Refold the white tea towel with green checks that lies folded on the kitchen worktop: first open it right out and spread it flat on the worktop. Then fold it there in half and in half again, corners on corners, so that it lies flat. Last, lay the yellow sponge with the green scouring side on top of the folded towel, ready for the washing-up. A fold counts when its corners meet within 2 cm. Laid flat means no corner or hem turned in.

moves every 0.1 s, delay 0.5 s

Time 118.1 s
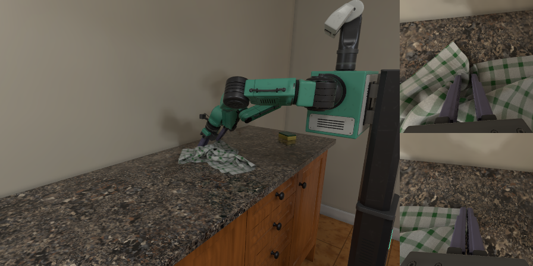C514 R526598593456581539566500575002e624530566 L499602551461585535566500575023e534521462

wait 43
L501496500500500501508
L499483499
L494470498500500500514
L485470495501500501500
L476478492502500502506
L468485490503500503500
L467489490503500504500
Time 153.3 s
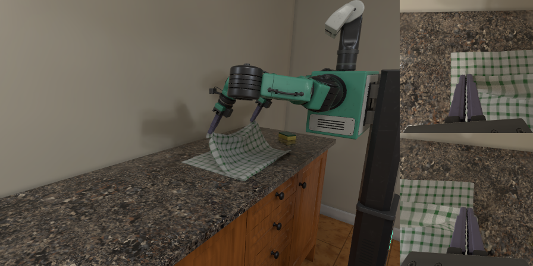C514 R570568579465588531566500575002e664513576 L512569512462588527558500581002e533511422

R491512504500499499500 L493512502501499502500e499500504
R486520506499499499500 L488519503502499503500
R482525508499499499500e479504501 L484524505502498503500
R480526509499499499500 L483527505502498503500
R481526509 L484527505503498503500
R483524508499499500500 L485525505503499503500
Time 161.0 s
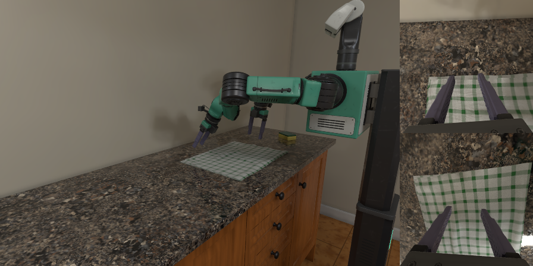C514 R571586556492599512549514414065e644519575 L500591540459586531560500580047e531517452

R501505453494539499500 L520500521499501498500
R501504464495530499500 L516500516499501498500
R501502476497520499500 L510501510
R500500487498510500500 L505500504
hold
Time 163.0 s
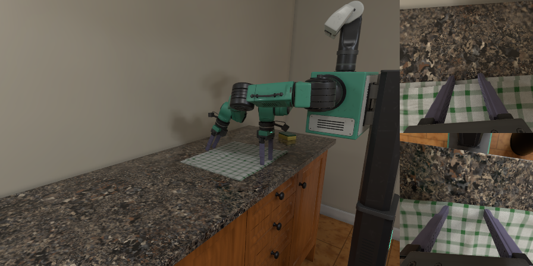C514 R575604512504600497436500423072e625532566 L513603563466590527563500578047e541526475

R501502500500500500490
hold
hold
R501502500500500499494 L501503499499500500495
hold
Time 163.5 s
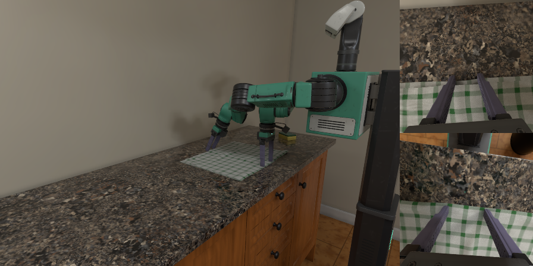C514 R575604512504600497437500423072e625532566 L513603563465589528562500578041e541527476

hold
L501503499500500499500
R501502500500500500492 L501503499500500499495
hold
hold
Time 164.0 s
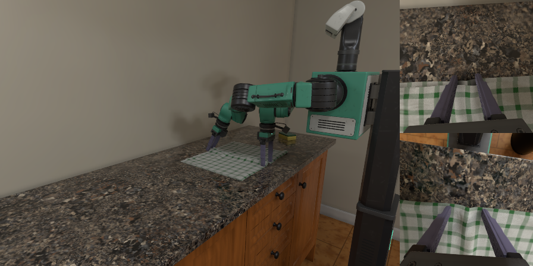C514 R575604512504600497437500423063e625532566 L513603563465590527562500578036e542527476

R501502500500500499492 L501503498500500500495
Le501497502
L500503499499500499500
hold
hold
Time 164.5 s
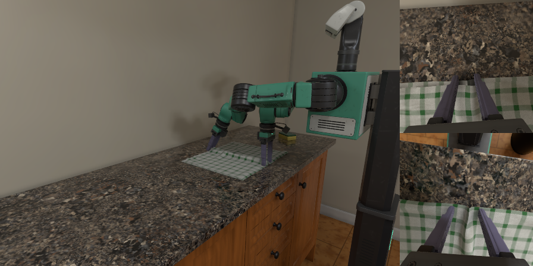C514 R575604512503600497437500423049e625532566 L514603563465590528562500578032e541527476

hold
R501502499499500500493 L501503498500500500496
hold
R501502499500500499500 L501503498500500500496
hold
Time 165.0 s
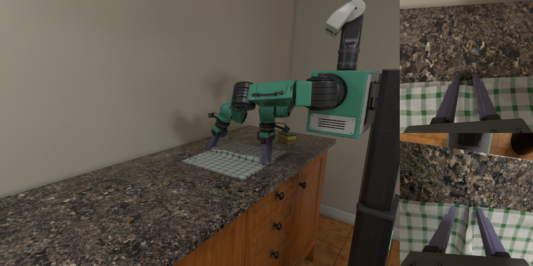C514 R575604512504600497437500423042e625531566 L514603563465590527562500578027e542525476

hold
L500503498499500499500
R501502500500500500492 L500503498499500499495
hold
hold
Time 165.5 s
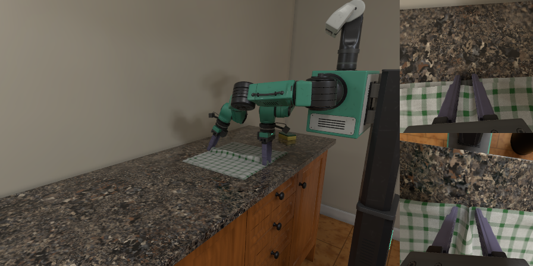C514 R575604512504600497437500423035e625531566 L514603563465589528562500578023e541525476

hold
R502502499499500499493 L501503499500500500495
hold
hold
hold
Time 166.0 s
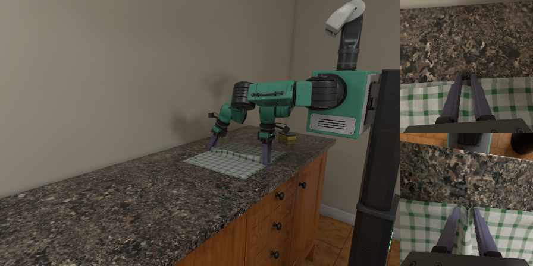C514 R575604512503600497437500423028e625531566 L514603563465590528563500578018e542525476

R501502499500500500492 L501503499499499499496
hold
hold
hold
R502502499500500499495 L500503498500500500497
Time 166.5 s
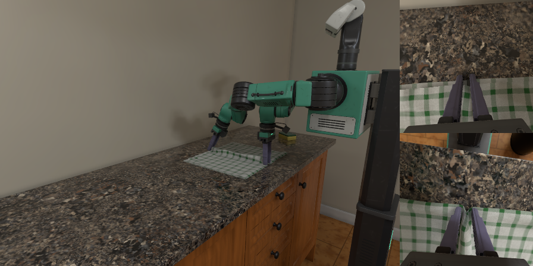C514 R576604512504600497437500423021e625531566 L514603563465589528563500578014e541525476

hold
L500503498
hold
R501502499499500499495
hold
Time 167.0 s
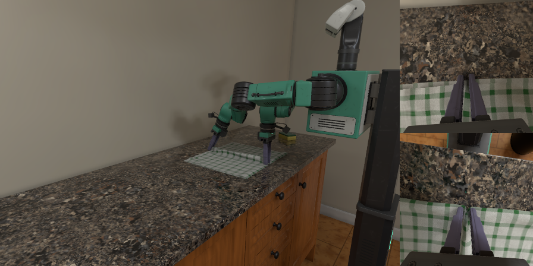C514 R576604512503600497436500423008e625531566 L514603563465590528562500578005e542525476

hold
R501502499500500500500
hold
hold
hold
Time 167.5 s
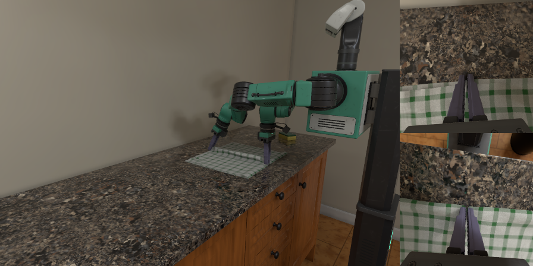C514 R576604512504600497437500423003e625531566 L514603563465590528562500578005e542525476

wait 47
R501499499 L500501498
R502496499 L500497498
R501488499 L500489498500500500495
R501479499 L500480499500500500500
R502476499 L501475499
R502477499 L502476499
R502486499 L501485499
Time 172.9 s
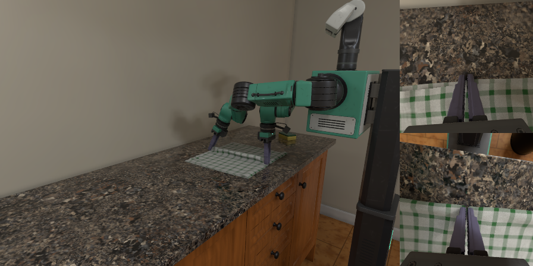C514 R576604512504600497437500423003e625531566 L514603563465590527562500578005e541525476

R501495499
hold
hold
hold
L502499499
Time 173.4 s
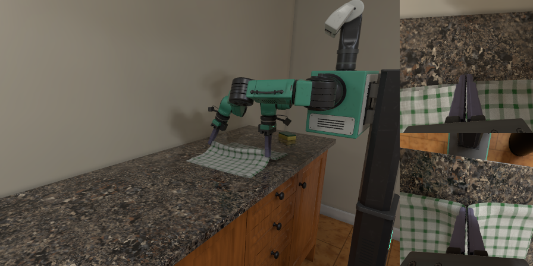C514 R576594512503600497437500423003e626527567 L513593563465590527562500578002e540520474

hold
hold
hold
R501495503501499499500 L498494498501499499500
R500489508502496499500 L495488497502496499500
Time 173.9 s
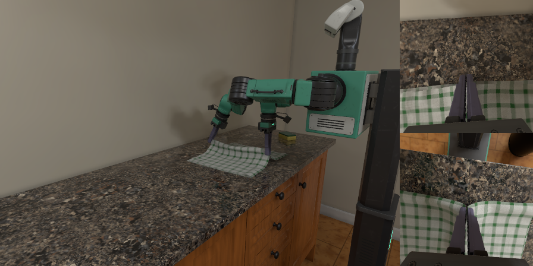C514 R576593512504600497437500423003e625527567 L513593563465590527562500578002e540520474

R499480514503493499500 L490479496503493499500
R500474520504490498500e502480503 L486473495503490498500
R500469524505489497500e502479502 L483468494504488497500e498488495
R499467525505488497500e502482501 L483466494505488497500e498486495
R499467525505487497500 L482465494505488498500
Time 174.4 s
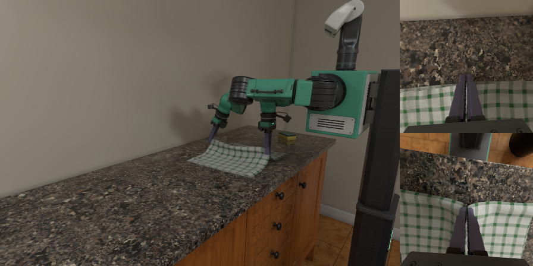C514 R576591513505600498439501421003e626526567 L512591563466590528560498580002e539519473

R499468525506487497500 L482467493505487498500
R497469527507487497500e502481499 L483468493506486498500
R494473531507486498500e503476498 L484471492506485499500
R489479536508483499500e505481499 L487478490507483500500
R485484539509481501500e506490501 L490483488509481501500
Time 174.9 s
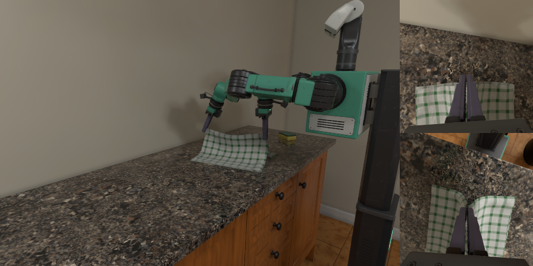C514 R575576526508599507457510411003e628516569 L503575560464589528542489590002e538513470

R482488542510480502500e504496501 L491486487510480502500
R481489543511480502500 L492487487510480502500
R480489544511479502500 L492488487509480502500
R480489544511479503500 L492488486509479502500
R480489544511479503500 L492488486510479502500
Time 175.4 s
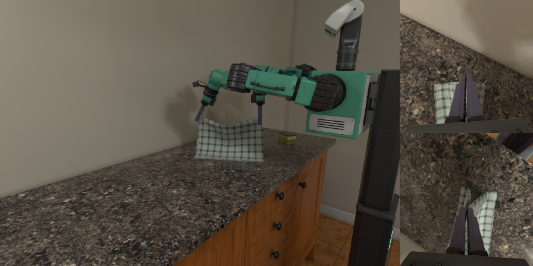C514 R570563544506597522484523404003e630507569 L495561555457586528514476596002e536509465

R480489544511479503500 L492488486510479502500
R479489543511479503500 L492488486510479502500e500496498
R479489542510479503500 L492488485510479502500
R479489541510479503500 L493489486509480502500
R480491538510480503500 L493489488508481502500
